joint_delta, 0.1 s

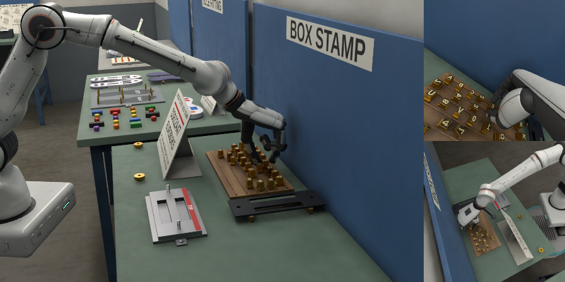R joints -13 27 90 5 27 -22, 756 206 43, 6 2 -100, 94 34 6, 9, tips 21 45 176, 22 87 178, 9 62 106, -14 57 94, -30 56 85. Torso joints 356. Base. Camera 810 -1025 563, -15 92 -35, 99 15 -4

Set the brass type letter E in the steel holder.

R500500500500500500495t500505500i500497500m500500500r500500500l500500500 B500500500
